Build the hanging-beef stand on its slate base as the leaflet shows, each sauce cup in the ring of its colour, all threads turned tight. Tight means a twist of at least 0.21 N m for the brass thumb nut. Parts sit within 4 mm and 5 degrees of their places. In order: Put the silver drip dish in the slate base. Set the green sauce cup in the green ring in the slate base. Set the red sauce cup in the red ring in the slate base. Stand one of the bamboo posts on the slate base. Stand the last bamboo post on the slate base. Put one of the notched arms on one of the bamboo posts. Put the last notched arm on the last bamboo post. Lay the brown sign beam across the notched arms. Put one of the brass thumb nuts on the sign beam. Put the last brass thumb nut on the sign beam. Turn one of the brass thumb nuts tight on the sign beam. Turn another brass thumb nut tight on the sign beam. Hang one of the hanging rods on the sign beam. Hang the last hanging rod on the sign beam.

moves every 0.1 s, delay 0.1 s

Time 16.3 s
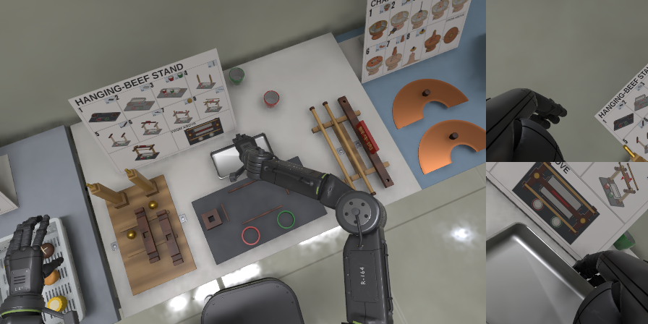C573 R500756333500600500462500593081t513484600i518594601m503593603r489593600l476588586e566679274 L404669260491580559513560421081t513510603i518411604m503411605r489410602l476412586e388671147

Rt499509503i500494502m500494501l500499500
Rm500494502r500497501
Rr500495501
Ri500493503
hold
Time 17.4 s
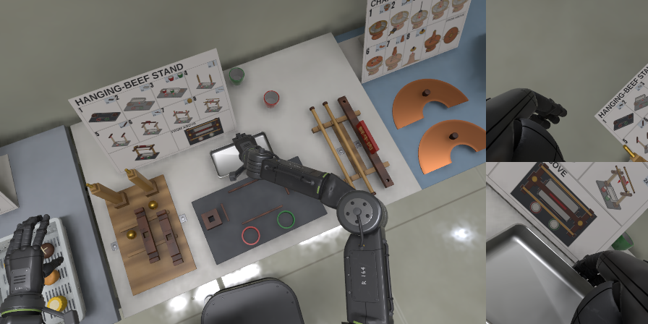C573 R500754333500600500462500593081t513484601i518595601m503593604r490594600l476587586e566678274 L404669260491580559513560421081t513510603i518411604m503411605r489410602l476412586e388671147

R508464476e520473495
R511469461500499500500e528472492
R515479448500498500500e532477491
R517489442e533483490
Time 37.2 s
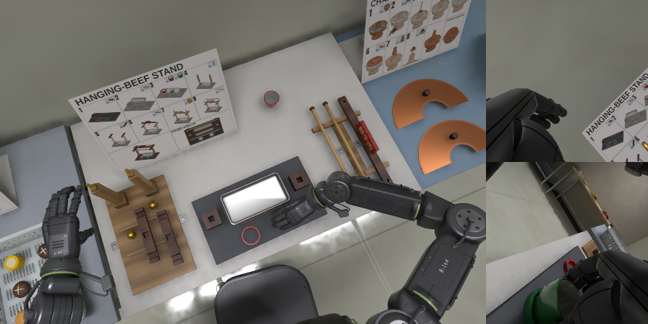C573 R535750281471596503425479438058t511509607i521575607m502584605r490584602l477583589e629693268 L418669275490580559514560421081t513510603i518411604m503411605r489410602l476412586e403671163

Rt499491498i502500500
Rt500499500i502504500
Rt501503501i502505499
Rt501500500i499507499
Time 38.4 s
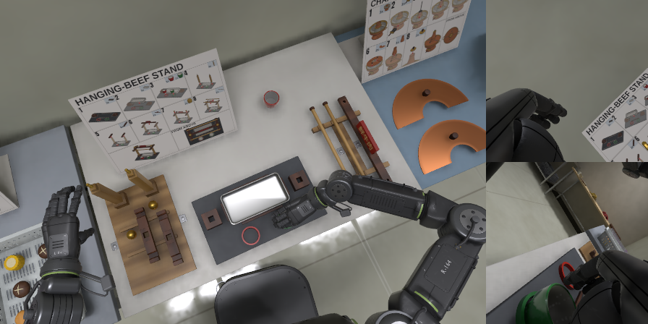C573 R536745281471596503425479438071t512498605i517579607m503583605r490584602l477583589e630691268 L418669275490580559514560421081t513510603i518411604m503411605r489410602l476412586e402671163

R503471515500508501500t500498499i500506498m501500500
R499480527500514501500t500498499
R497489538500519501500t500492499m500502500
R495494545501522501500e496494505
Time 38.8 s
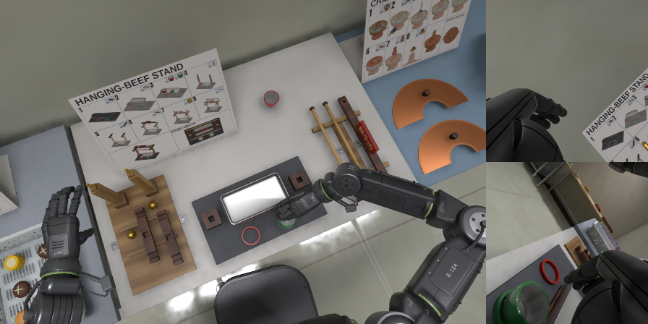C573 R536736289471596506418479447071t513498605i517581607m504582605r490584602l477583589e631688267 L418668275490580559514560421081t513510603i518411604m503411605r489410602l476412586e402672163

R494496548501524501500
R494497549501525501500
R494498550500525500500
R494497550501525501500
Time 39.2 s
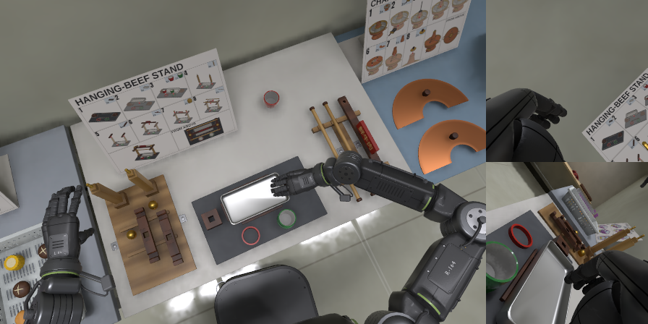C573 R534735303473595513408478468074t513496605i517582606m503583605r490584602l477583589e629687269 L418669275490580559514560421081t513510603i518411604m503411605r489410602l476412586e403671162

R494497550501525501500e486492513
R494497550501525501500
R494497550501525501500
R493497550501525500500
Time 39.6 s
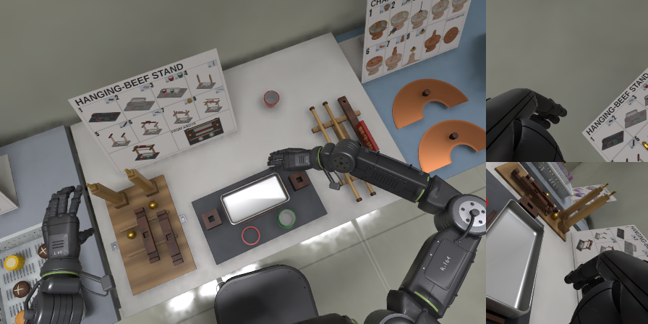C573 R531735322478595520403478498074t513496605i517582606m503583605r490584602l477583589e624684274 L418669275490580559514560421081t513510603i518411604m503411605r489410602l476412586e403671162

R493497551501525500500
R493497551502524501500
R494497550502524501500e473487517
R494497550502525501500e469485518
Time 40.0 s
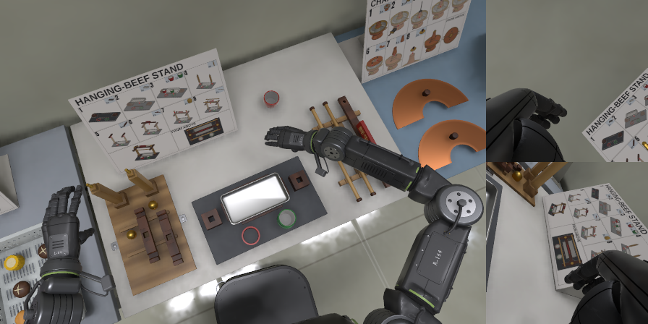C573 R529734339484595526406477524074t513496605i517582606m503583605r490584602l477583589e616681279 L418669275490580559514560421081t513510603i518411604m503411605r489410602l476412586e403671162

R494497550501525500500
R493497551501525500500
R493496551501525500500
R493496548502524501500
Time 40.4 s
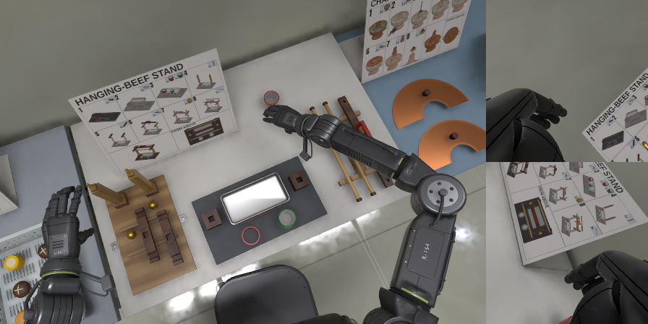C573 R527733355491595529416477549074t513496605i517582606m503583605r490584602l477583589e605678285 L418669275490580559514560421081t513510603i518411604m503411605r489410602l476412586e403671162

R494497545502522501500
R495497540502520500500
R496498535501517500500e464502509
R497498529501514500500
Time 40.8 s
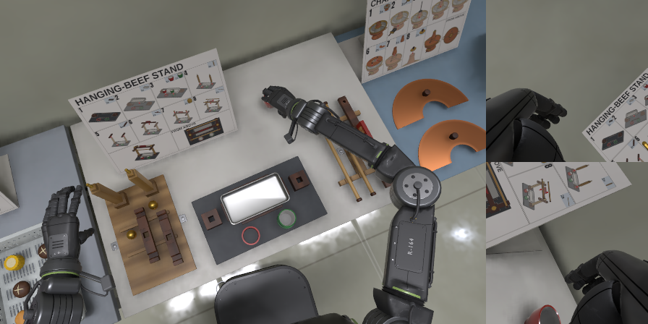C573 R525733368497595531428477565074t513496605i517582606m503583605r490584602l477583589e596678288 L418669275490580559514560421081t513510603i518411604m503411605r489410602l476412586e403671162

R498499524501512500500
R498499517501509500500
hold
R500499504
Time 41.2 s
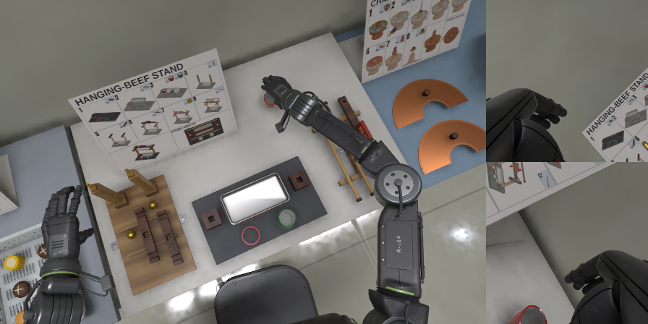C573 R524732376501595531437476574074t513496605i517583606m503583605r490584602l477583589e586679290 L418669275490580559514560421081t513510603i518411604m503411605r489410602l476412586e403671162

hold
hold
hold
R502507502
R502514505
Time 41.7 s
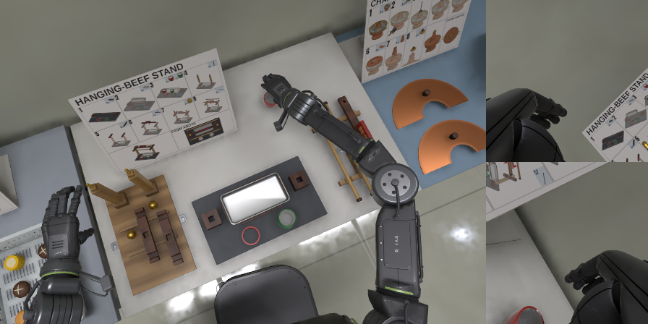C573 R524733376501595532438476574074t513496605i517583606m503583605r490584602l477583589e586680290 L418669275490580559514560421081t513510603i518411604m503411605r489410602l476412586e403671162

R503523509
R503529512
R503533512
R503532511501501499500
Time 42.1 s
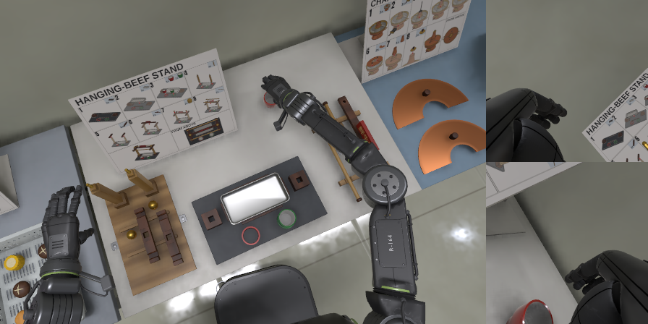C573 R524741380501595531437476574074t513496605i517583606m503583605r490584602l477583589e581687290 L418669275490580559514560421081t513510603i518411604m503411605r489410602l476412586e403671162

R503530508
R502525505
R502520503
R501515501
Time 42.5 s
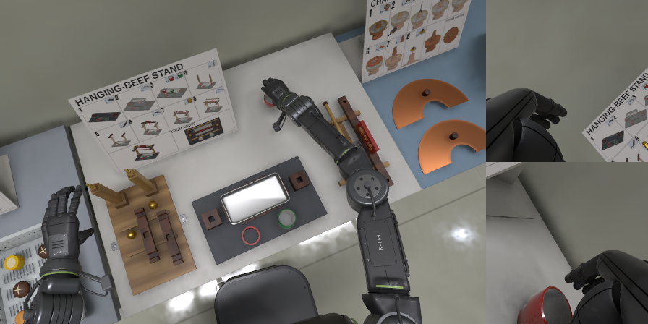C573 R525749382502595532438476575074t513496605i517583606m503583605r490584602l477583589e576693290 L418669275490580559514560421081t513510603i518411604m503411605r489410602l476412586e403671162

R501509500
hold
hold
hold
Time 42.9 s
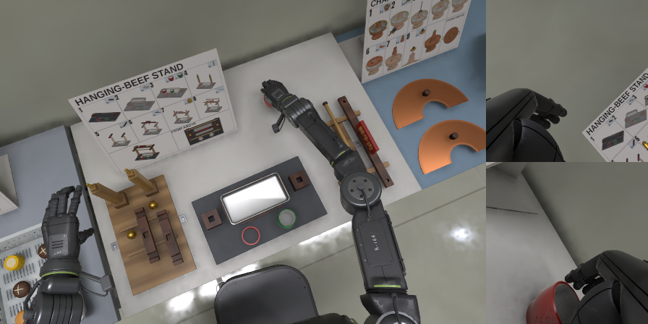C573 R525753383502595532438476575074t513496605i517583606m503583605r490584602l477583589e573696289 L418669275490580559514560421081t513510603i518411604m503411605r489410602l476412586e403671162

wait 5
Rt501505500i501503499m500492500
Rt502515501i501494501m500493500
Rt501516502i503492502m499495501
Rt501516501i503492502m499492500
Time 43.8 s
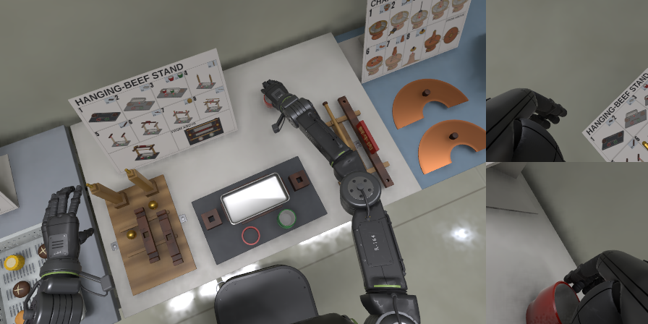C573 R525753383502595532438476575057t514507606i518576608m503576605r490584602l477583589e573696289 L418669275490580559514560421081t513510603i518411604m503411605r489410602l476412586e403671162

Rt501516500i502492501m499492499
Rt500515500i501492501m500492499
Rt499515499i501492501m500492499
Ri500492501m501492499
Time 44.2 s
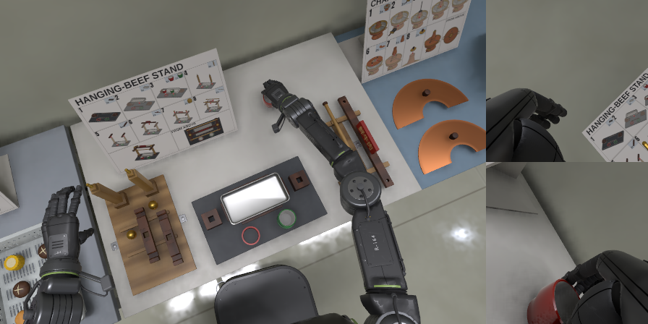C573 R525753383502595532438476575050t514510607i521575608m502572605r490584602l477583589e573696289 L418669275490580559514560421081t513510603i518411604m503411605r489410602l476412586e403671162

Rt500515499m501493499
hold
R502500498t501516499
hold
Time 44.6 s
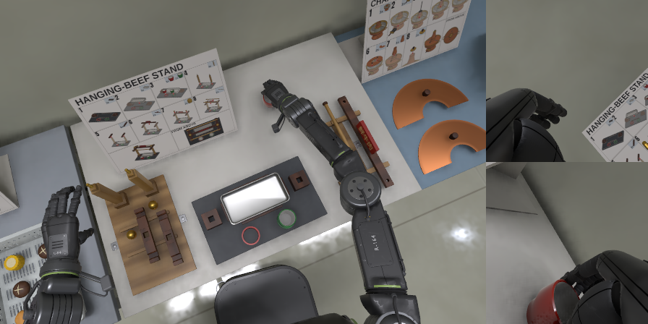C573 R525753383502595532438476575050t514510607i522574608m502571605r490584602l477583589e573696289 L418669275490580559514560421081t513510603i518411604m503411605r489410602l476412586e403671162

hold
hold
R501493498
R501486498
R501477498
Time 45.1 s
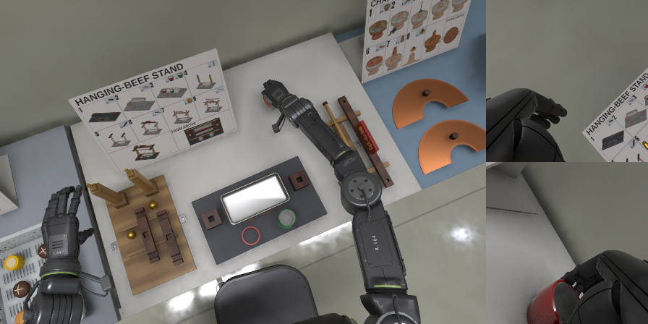C573 R525752383502595532438476575050t514510607i522574608m502571605r490584602l477583589e574695289 L418669275490580559514560421081t513510603i518411604m503411605r489410602l476412586e403671162

R501472498e508482503
R501472498e507481502
R502476498
R501484498
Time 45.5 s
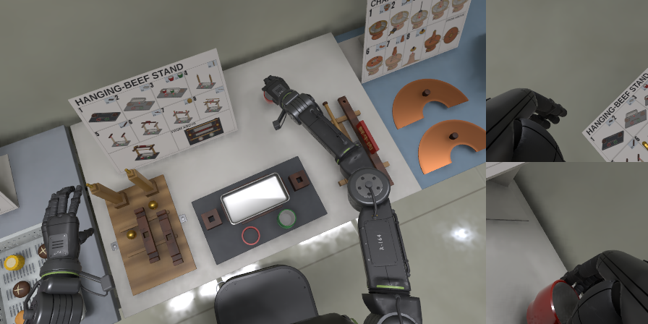C573 R525744383502595532438476575050t514510607i522574608m502571605r490584602l477583589e577689290 L418669275490580559514560421081t513510603i518411604m503411605r489410602l476412586e403671162

hold
hold
hold
hold
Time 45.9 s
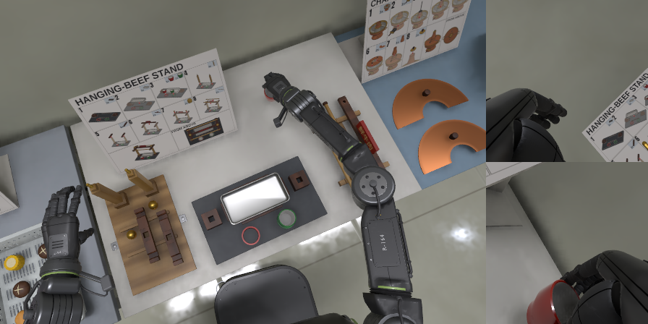C573 R525741383502595532438476575050t514510607i522574608m502571605r490584602l477583589e577688290 L418669275490580559514560421081t513510603i518411604m503411605r489410602l476412586e403671162

R501498499
R501496499e498498500 L501496499e499497502
R501491498e498493500 L501491499e499492502
R501484498e499487500 L501485499e499486502
R501478498e499480500 L501478499e499479502
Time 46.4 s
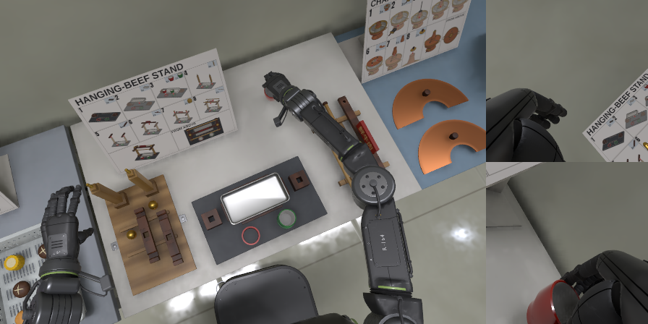C573 R525740383502595532438476575050t514510607i522574608m502571605r490584602l477583589e577687290 L418668275490580559514560421081t513510603i518411604m503411605r489410602l476412586e403670162

R501472498e499475500 L502473498e499477503
R501466498e500471500 L501466499e498477506
R501467498e500471500 L501467499e498476505
R502469498e499472500 L501469499e498475504
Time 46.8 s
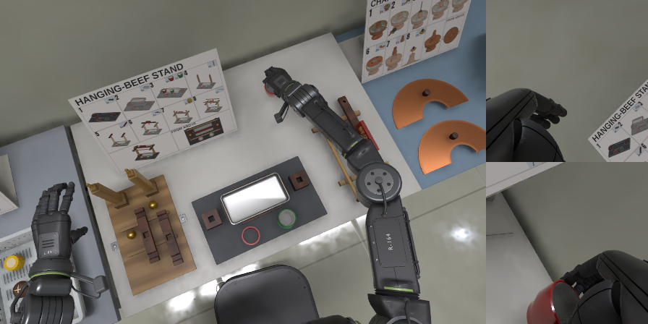C573 R525730383502595532438476575050t514510607i522574608m502571605r490584602l477583589e578676290 L418658275490580559514560421081t513510603i518411604m503411605r489410602l476412586e402661163

R502470499e499472500 L502470499e498474502
R501471499e498473500 L502471499e499473502
R501472498e498475500 L502473499e499475502
R501472498e498475500 L501473499e499475502
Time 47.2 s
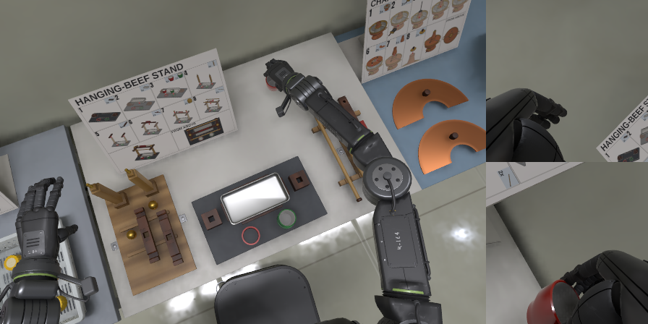C573 R525721383502595532438476575050t514510607i522574608m502571605r490584602l477583589e578667290 L418648275490580559514560421081t513510603i518411604m503411605r489410602l476412586e402652163

R501471498e499473500 L501472499e499473502
R501472498e498474500 L501472499e499473502
R501470498e498473500 L501470499e499473502
R501470498e498473500 L502470498e499472502
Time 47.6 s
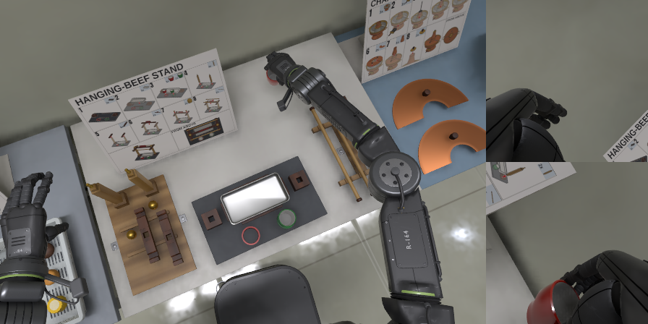C573 R525713383502595532438476575050t514510607i522574608m502571605r490584602l477583589e578661290 L418641275490580559514560421081t513510603i518411604m503411605r489410602l476412586e402645163

R502469498e498471500 L502469499e499471502
R502470498e498471500 L502470499e499471502
R502469498e498471500 L501469499e499471502
R501469498e498471500 L501469499e499471502
